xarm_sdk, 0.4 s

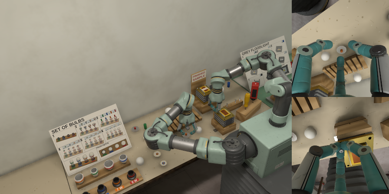R 492 -52 140, 0 0 -100, -71 -70 0, 0, tips 0 -5 145, 7 4 146, -7 4 146. L 429 202 149, 0 0 -100, 0 100 0, 38, tips 0 27 147, 23 -13 147, -24 -13 147. Base. Camera -520 794 1344, 72 -28 -63, -44 -89 -12
right.set_servo_cartesian([492.0, -52.4, 139.8, -179.9, 0.3, -45.6])
right.set_gripper_position(0)
right.move_thumb(0.0, -5.2, 145.2)
right.move_index(6.8, 4.1, 145.9)
right.move_middle(-6.7, 4.1, 146.0)
left.set_servo_cartesian([429.3, 201.7, 148.6, -179.9, -0.1, 179.8])
left.set_gripper_position(228)
left.move_thumb(0.0, 27.2, 146.5)
left.move_index(23.2, -13.5, 146.7)
left.move_middle(-23.5, -13.3, 146.9)
base.move(0.0, 0.0, 0.0)

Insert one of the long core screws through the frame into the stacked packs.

right.set_servo_cartesian([487.4, -54.9, 138.6, -179.9, 0.3, -45.6])
right.move_thumb(0.0, 4.0, 139.9)
right.move_index(-9.1, -3.7, 135.1)
right.move_middle(10.2, -3.7, 135.9)
left.set_servo_cartesian([429.6, 201.6, 148.4, -179.9, -0.2, 179.8])
left.move_thumb(0.0, 26.9, 146.4)
left.move_index(23.1, -13.5, 146.8)
left.move_middle(-23.4, -13.3, 146.9)
base.move(0.0, 0.1, 0.0)
